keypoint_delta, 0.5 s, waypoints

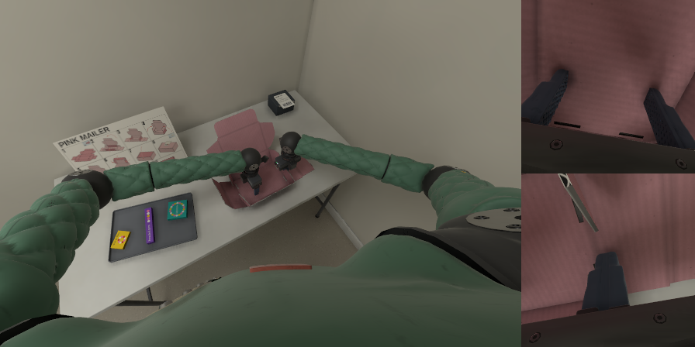R 121 852 544, 0 100 0, 86 0 50, 0. L -41 865 473, 0 100 0, 50 0 -87, 80. Base. Camera 880, 0 85 53, 100 0 0

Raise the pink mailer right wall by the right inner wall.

R590496573487499492487501492 L500510499501501500501501500 B500500500
